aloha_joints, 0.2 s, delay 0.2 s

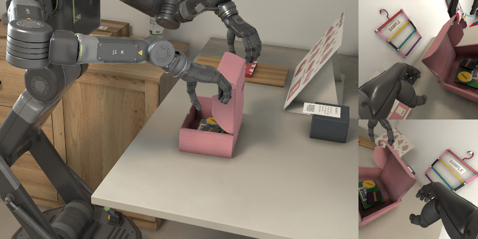R joints 93 63 -101 103 80 -29 12, 539 -225 1044, 23 16 -96, 79 55 28, 49, tips 15 15 124, 21 79 125, 4 79 125, -13 80 121, -27 82 109. L joints 50 34 -37 100 52 -69 8, 555 133 1039, 17 -12 -98, -81 55 -21, 50, tips 15 -14 124, 21 -79 125, 4 -79 125, -12 -80 122, -27 -82 109. Torso joints 363. Base. Camera 821 -1547 1680, -24 86 -46, 96 28 4
[0.867, 0.597, -0.652, 1.748, 0.912, -1.212, 0.134, 0.52, 0.015, -0.014, 0.124, 0.021, -0.079, 0.125, 0.004, -0.079, 0.125, -0.012, -0.080, 0.122, -0.027, -0.082, 0.109, 1.627, 1.092, -1.765, 1.803, 1.392, -0.503, 0.205, 0.51, 0.015, 0.015, 0.124, 0.021, 0.079, 0.125, 0.004, 0.079, 0.125, -0.013, 0.080, 0.121, -0.027, 0.082, 0.109, 0.363, 0.000, 0.000, 0.000]

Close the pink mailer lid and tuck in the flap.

[0.934, 0.440, -0.713, 1.644, 0.765, -1.202, 0.217, 0.53, 0.015, -0.014, 0.124, 0.021, -0.079, 0.125, 0.004, -0.080, 0.125, -0.013, -0.081, 0.122, -0.027, -0.083, 0.109, 1.602, 0.852, -1.720, 1.506, 1.607, -0.548, -0.017, 0.52, 0.015, 0.014, 0.124, 0.021, 0.079, 0.125, 0.004, 0.079, 0.125, -0.013, 0.080, 0.121, -0.027, 0.082, 0.109, 0.364, 0.000, 0.000, 0.000]
